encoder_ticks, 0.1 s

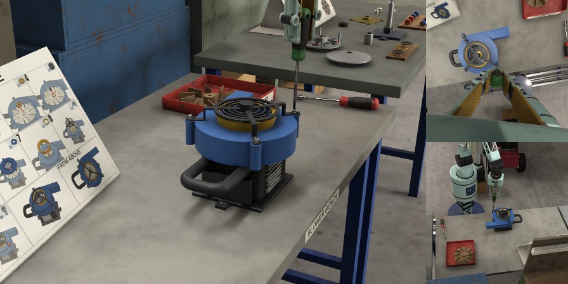R joints 7 16 117 0 47 41, 620 -79 320, 0 0 -100, -75 -67 0, 30. Torso joints 104. Base. Camera 817 1106 603, -3 -92 -40, -100 3 0
2133,2227,3381,2045,2582,2513,30,104,0,0,2048

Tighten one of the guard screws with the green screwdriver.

2134,2230,3385,2048,2577,2754,0,103,0,0,2048
